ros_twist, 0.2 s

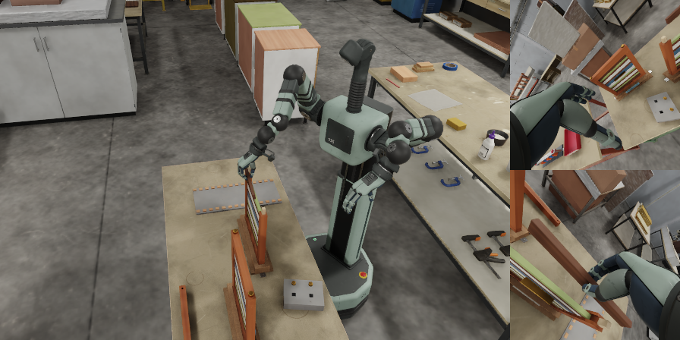R 552 -126 386, -11 6 -99, 85 -51 -13, 7, tips 13 29 104, 19 49 105, 6 49 105, -9 36 47. L 539 383 576, 0 0 -100, -95 33 1, 81, tips 13 10 103, 18 -89 104, 3 -89 105, -11 -90 102. Base. Camera 1425 856 1422, -54 -58 -61, -74 67 2

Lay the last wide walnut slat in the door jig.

right_twist: {linear: {x: -0.028, y: 0.148, z: 0.063}, angular: {x: 0.01, y: 0.00, z: 0.13}}
right_gripper: {position: 0.000}
right_thumb: {thumb_x: 0.000, thumb_y: 0.000, thumb_z: 0.000}
right_index: {index_x: 0.000, index_y: 0.000, index_z: 0.000}
right_middle: {middle_x: 0.000, middle_y: 0.000, middle_z: 0.000}
right_ring: {ring_x: 0.000, ring_y: 0.000, ring_z: 0.000}
left_twist: {linear: {x: 0.000, y: 0.000, z: 0.000}, angular: {x: 0.00, y: 0.00, z: 0.00}}
left_gripper: {position: 0.081}
left_thumb: {thumb_x: 0.000, thumb_y: 0.000, thumb_z: 0.000}
left_index: {index_x: 0.000, index_y: 0.000, index_z: 0.000}
left_middle: {middle_x: 0.000, middle_y: 0.000, middle_z: 0.000}
left_ring: {ring_x: 0.000, ring_y: 0.000, ring_z: 0.000}
cmd_vel: {linear: {x: 0.000, y: 0.000}, angular: {z: 0.00}}
